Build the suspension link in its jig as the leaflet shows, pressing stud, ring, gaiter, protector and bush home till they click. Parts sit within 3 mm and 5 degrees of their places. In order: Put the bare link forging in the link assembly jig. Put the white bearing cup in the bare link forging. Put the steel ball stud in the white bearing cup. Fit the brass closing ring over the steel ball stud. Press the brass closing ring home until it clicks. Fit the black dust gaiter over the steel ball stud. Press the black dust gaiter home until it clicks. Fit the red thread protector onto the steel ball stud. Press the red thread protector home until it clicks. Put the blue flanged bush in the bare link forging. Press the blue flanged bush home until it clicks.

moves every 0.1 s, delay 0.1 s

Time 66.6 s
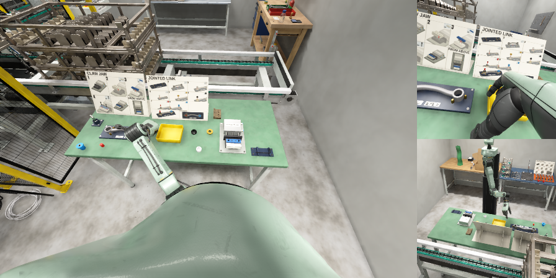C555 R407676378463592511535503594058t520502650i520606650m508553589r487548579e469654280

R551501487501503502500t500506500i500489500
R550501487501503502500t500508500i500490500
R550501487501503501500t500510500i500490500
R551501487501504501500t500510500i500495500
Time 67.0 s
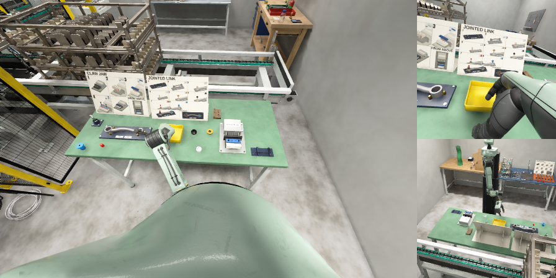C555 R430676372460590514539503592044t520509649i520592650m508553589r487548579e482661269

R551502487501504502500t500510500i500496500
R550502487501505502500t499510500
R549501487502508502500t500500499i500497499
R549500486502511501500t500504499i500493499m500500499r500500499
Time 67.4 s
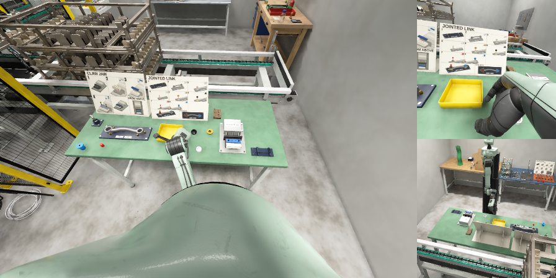C555 R452676366458589519545502589029t519521649i520587650m508553589r487548579e493665256

R549501486501515501500t500502500i499500500m500500501r500500501
R548502487501517501500t500505500m500500501
R546503487502517500500i500499500m500500501r500500501
R543504488502516500500i500501500
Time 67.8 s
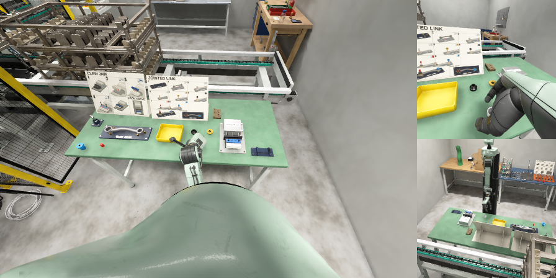C555 R474676360462587531564501577026t520524649i519586650m508552590r487548580e498666243

R536509490501514500500
R527514492500511500500
R518513495500508499500
R511510498500505499500
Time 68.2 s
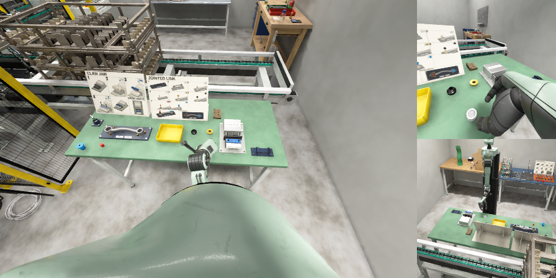C555 R489681356467586539577501563025t520525648i520586650m508552590r487548580e500666234

R505506499
hold
hold
hold
R497503504
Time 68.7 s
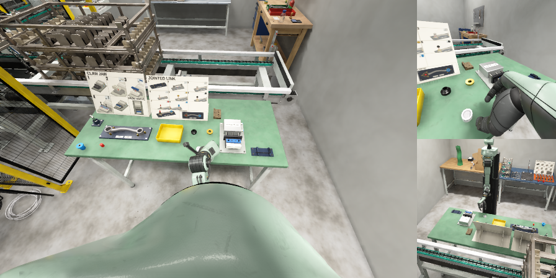C555 R491683356469586540579500561025t520525648i520586650m508552590r487548580e500666232

R493507508500501500500
R490511512
R489515515
R489518515
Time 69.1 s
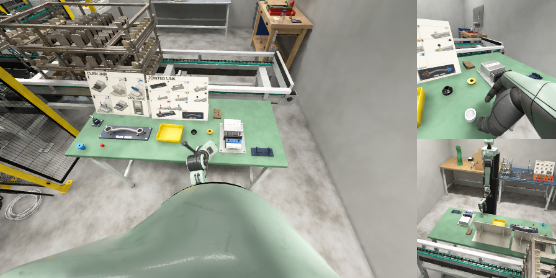C555 R488686359469586540580500560025t520525648i520586650m508552590r487548580e500666235

R490520512501500500500
R492520510
R494518508
R496513506
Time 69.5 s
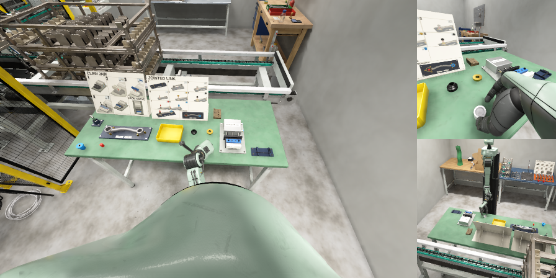C555 R484694365469586540580500561025t520525648i520586650m508552590r487548580e499666239

R497508504
R498504502
hold
R500500500
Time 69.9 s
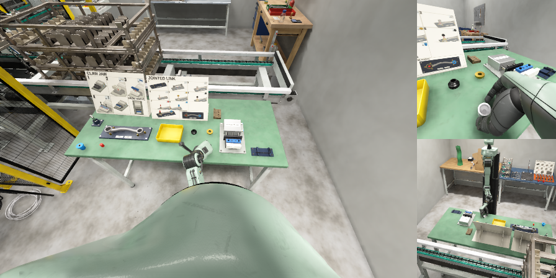C555 R483699367469586540580500560025t520525648i520586650m508552590r487548580e499666240

Rt500501500i500498500
Rt499504500i500495500
hold
Rt500504500i501495500
Rt500504500i500495500
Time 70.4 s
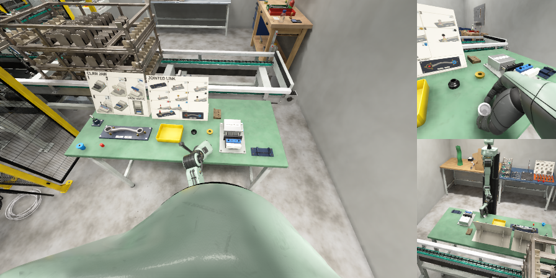C555 R483699367469586541580500560020t519528648i520582650m508552590r487548580e499666240

Ri500495500
Rt500499500i500499500
Rt501503499i501496499m500500499r500500499
Rt501507499i501493498m500500496r500500497
Rt501511498i501490497r500500496
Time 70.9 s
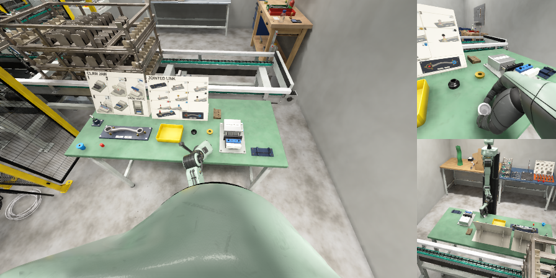C555 R483699367469586541580500560017t519529649i521579650m508552590r487548580e499666240

R500499500i501491498m500500496r500500496
R500493500t500510498i501490498m500500496r500500496
R500485500m500500496r500500497
R500476500m500500496r500500497
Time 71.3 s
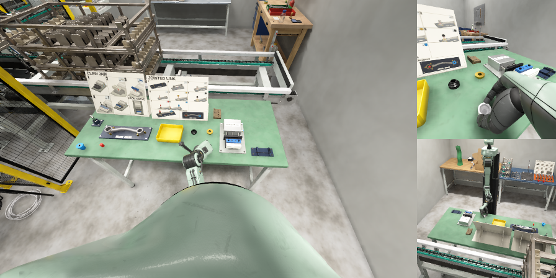C555 R483697367469586541580500560015t520531648i520578650m508553584r487548575e499666240

R500469500m500500496r500501497
R500467500
R500468500m500500497r500501497
R500474500m500501497r500501497
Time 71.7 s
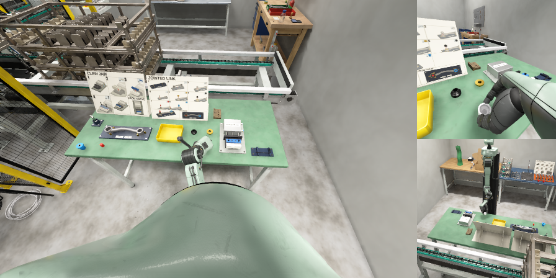C555 R483685367469586541580500560015t519531648i520578650m508553579r487549571e498666243

R500481500
R500490500
Rt501510498m500501499r500502499
hold
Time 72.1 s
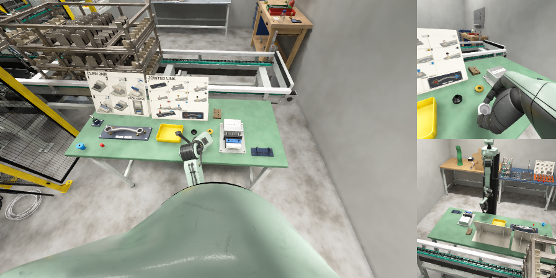C555 R483676367469586541580500560016t519531648i520578650m508554577r487550568e497666247

hold
R500495500
R500490500
R500489500
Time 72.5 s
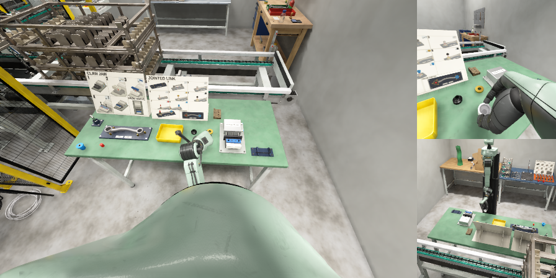C555 R483674367469586541580500560016t519531648i520578650m508555576r487552567e497666247

R500490500
R500494500
R500498500
hold
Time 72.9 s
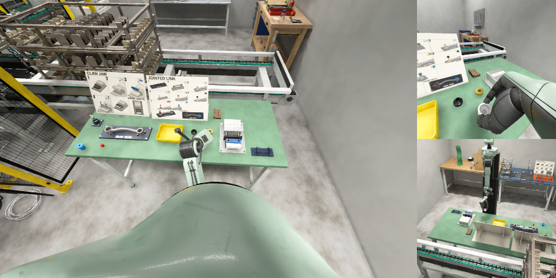C555 R483671367469586541580500560016t519531648i520578650m508555576r487552567e496666249

hold
hold
B500500504
B500500510
B500500517
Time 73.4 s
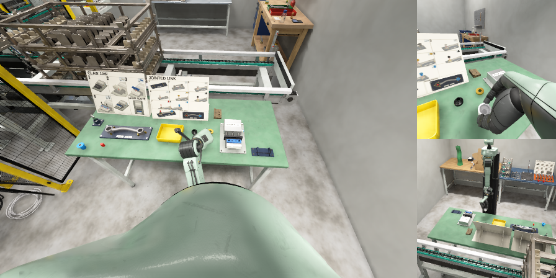C555 R483671367469586540580500560016t519531648i520578650m508555576r487552567e496666249

B500500524
R499500500 B500500531
B500500537
R499500500 B501500543
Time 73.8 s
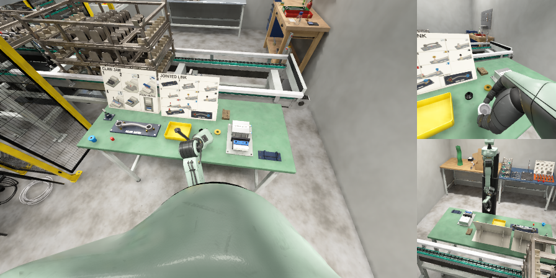C555 R482671367469586540580500560016t519531648i520578650m508555576r487552567e497666249

R499500500 B501500548
B500500553
B500500557
B501500559
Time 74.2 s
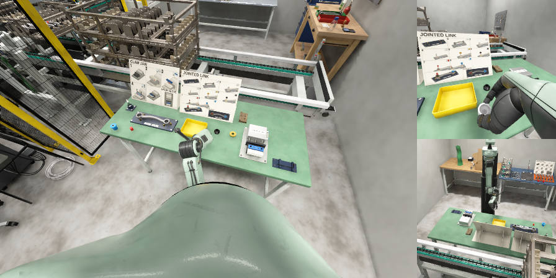C555 R482671367469586540580500560016t519531648i520578650m508555576r487552567e497666249

B501500562
R500500500 B500500565
R499500500 B500500566
B501500566
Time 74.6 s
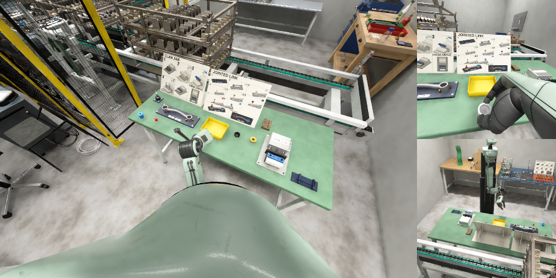C555 R482671367469586540580500560016t519531648i520578650m508555576r487552567e497666249

B501500566
B501500565
B501500563
B500500561
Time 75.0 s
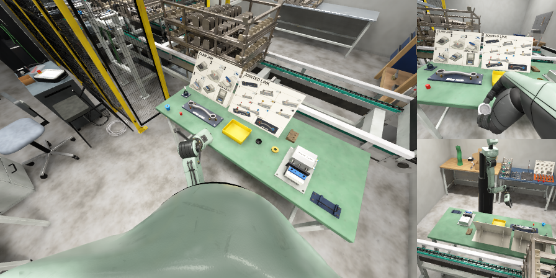C555 R482671367470586540580500560016t519531648i520578650m508555576r487552567e497666249

B500500557
Rt502511498i501491498 B501500553
R501500500 B501500549
B500500544
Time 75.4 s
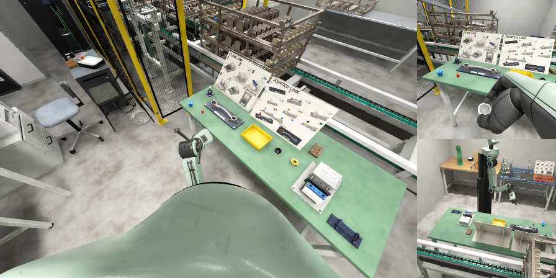C555 R482671367470586541580500560016t519531649i520578650m508555576r487552567e497666250

B500500538
B500500532
B500500525
R501500500 B501500518
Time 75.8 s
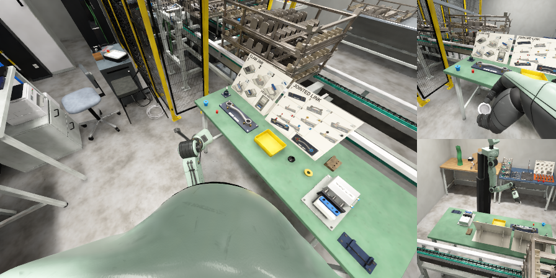C555 R482671367470586541580500560016t520531649i520578650m508555576r487552567e497666250

B501500512
R501500501
B505500497
B514500489
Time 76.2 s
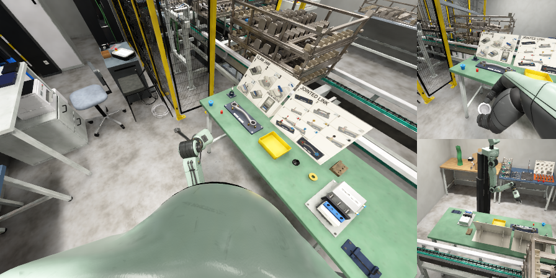C555 R482671367470586541580500560016t520531649i520578650m508555576r487552567e496666249

R501500501 B524499482
B534499475
R502502503 B542499471
B548499466
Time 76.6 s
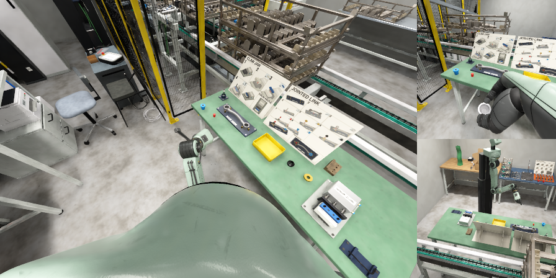C555 R483671367470586541580500560016t520531649i520578650m508555576r487552567e496666247

B553498461
B556498458
B557498458
Rt500509498 B556498459
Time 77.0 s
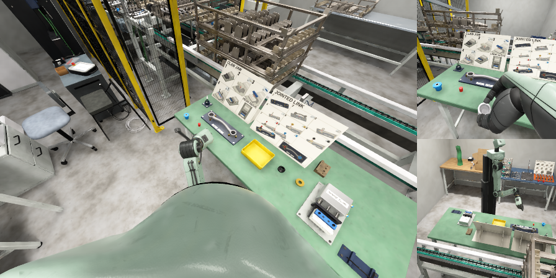C555 R483671367469586541580500560016t520531649i520578650m508555576r487552567e496666246

B552498461
B547498465
B540499470
B531499477
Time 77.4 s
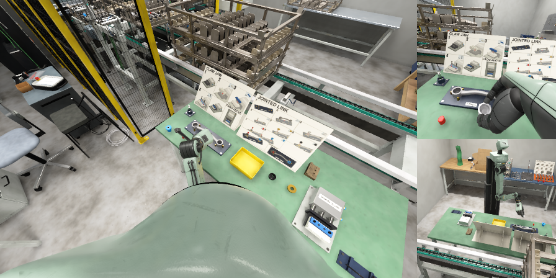C555 R483671367469586540580500561016t520531649i520578650m508555576r487552567e496666247

B522499484
R498499498 B512500492
hold
hold
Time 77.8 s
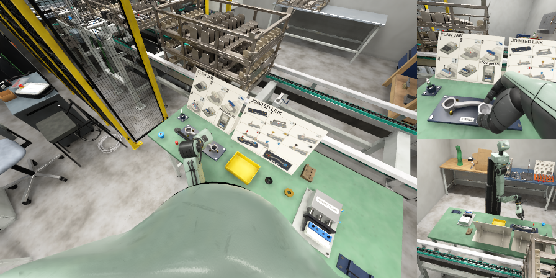C556 R482671367469586540580500561016t519531649i520578650m508555576r487552567e496666249

hold
hold
hold
hold
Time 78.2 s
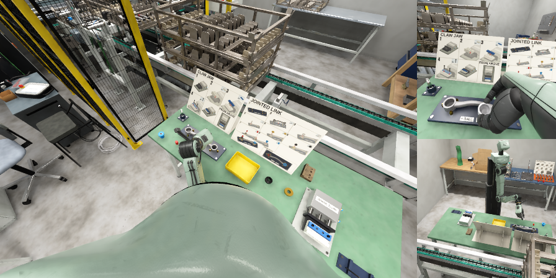C555 R482671367469586541580500560016t519531649i520578650m508555576r487552567e496666249

R500499499
hold
hold
hold
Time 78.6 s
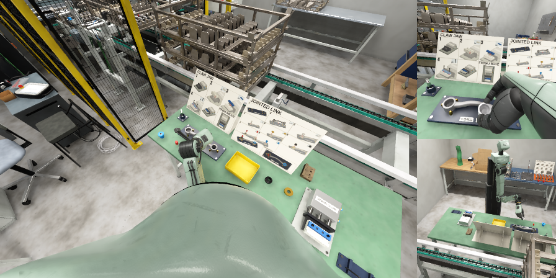C555 R482671367469586541580500560016t519531649i520578650m508555576r487552567e496666250

R498501507500498500500
R496502515500496500500
R493504524500494500500
R491506532500493500500
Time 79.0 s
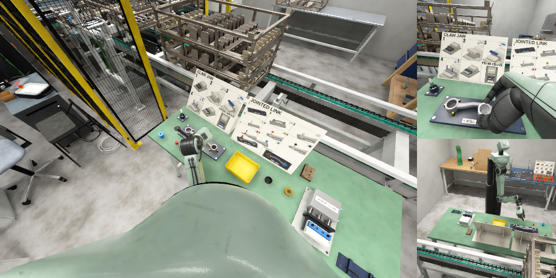C555 R481672372468586539577500564016t519531649i520578650m508555576r487552567e496666252

R490507538500494500500
R489508540500495500500
R490509535500496500500
R492511527501497500500
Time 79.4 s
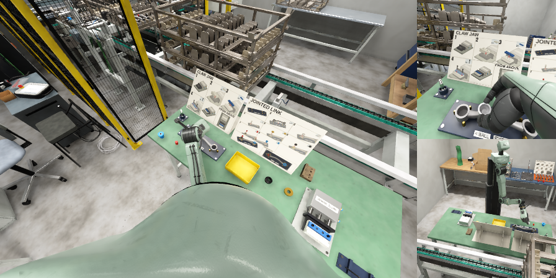C555 R477675386464587535571500570016t519531649i520578650m508555576r487552567e494663265

R494510518
R496507511
R498504505
R500502501500500500500
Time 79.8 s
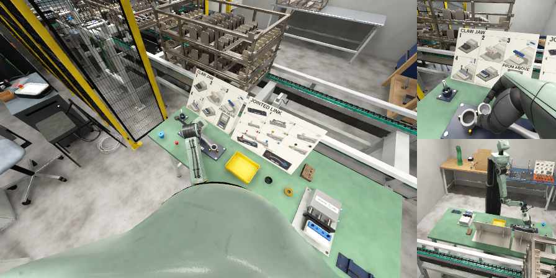C555 R474679395464586535569500572016t519531649i520578650m508555576r487552567e492662271

R500500500
hold
hold
R496502502
R491505505
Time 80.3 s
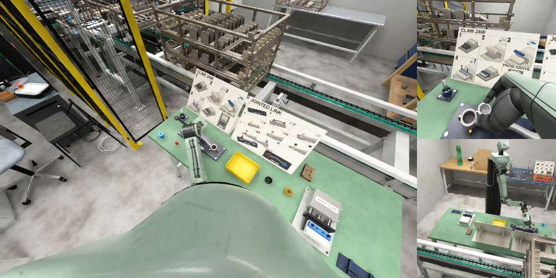C555 R474680396464586535569500572016t519531649i520578650m508555576r487552567e492662272

R487507508
R485509509
R485509508
R487508508
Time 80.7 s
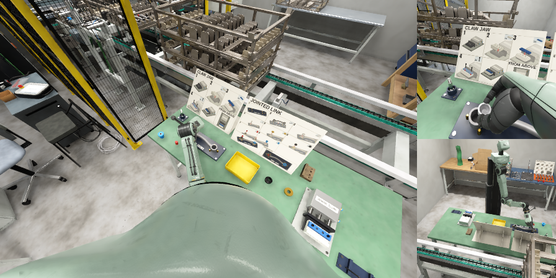C555 R468683399464586535569500572016t519531649i520578650m508555576r487552567e491661274

R491508505
R496509502
R499508501
R500506500
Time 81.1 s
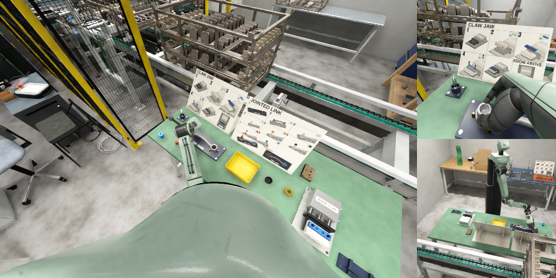C555 R464687401464586535569500572016t519531649i520578650m508555576r487552567e489660276

R500505500
R500505500
hold
hold
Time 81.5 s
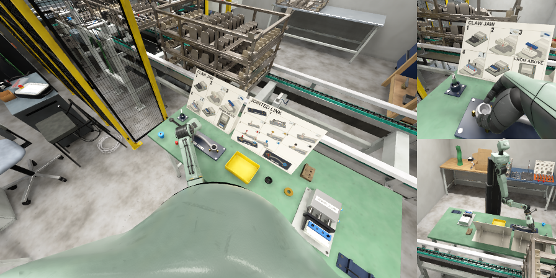C555 R464689401464586535569500572016t519531649i520578650m508555576r487552567e489660276

hold
Rt500505499i501495499
Rt500499500i500499500
Ri500501500
hold
Rt500499500i500501500
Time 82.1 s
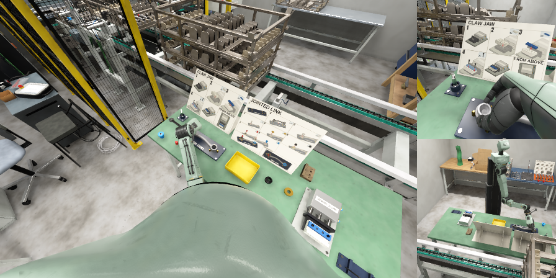C555 R464689401464586535569500572018t519529649i520580651m508555576r487552567e489660276

Ri500501500
Rt500496500i499504500
hold
Rt500498500i499504500m500499505r500498504
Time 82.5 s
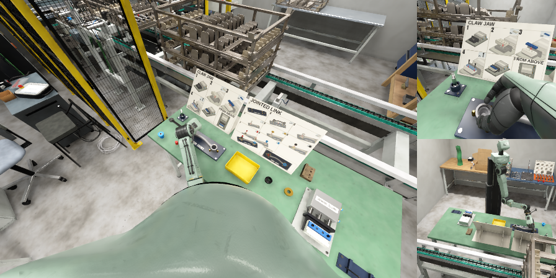C555 R464689401464586535569500572022t519527649i520583651m508555576r487552567e489660276

Rt500501500m500498509r500497507
R501498499i500501499m500498509r500497508
R503493497m500498505r500499507
R506488494i500499500m500499504r500500505
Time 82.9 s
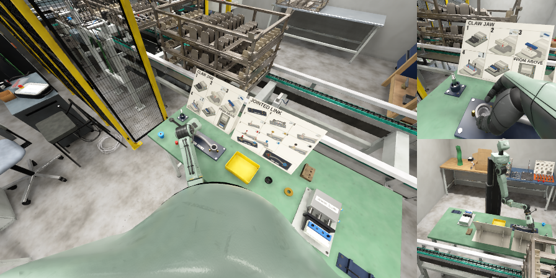C555 R465688401464586535569500572022t519527649i520585650m508552585r487549575e489660275

R509483492m500500503r500500503
R511482490
R512483489m499501502r500500501
R511487490
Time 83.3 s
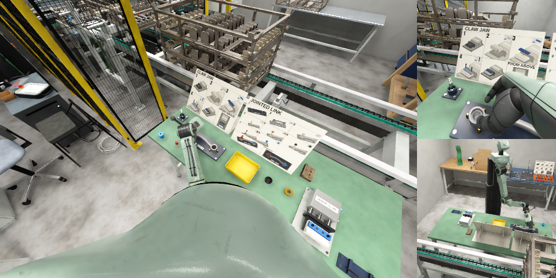C555 R469681397464586535569500572022t519527649i520585650m508552588r487549579e490661273

R509491492
R506495495
R502498498
hold
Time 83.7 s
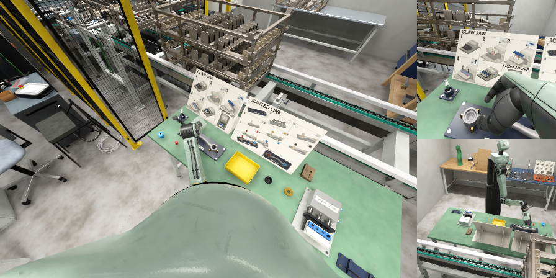C555 R472678394464586535569500572022t519527649i520585650m508552589r487549580e492662271

hold
R497497506t500503500i500495500
R495494514500499500500t500505500i501493500
R492493523
R488494530500499500500t500504500
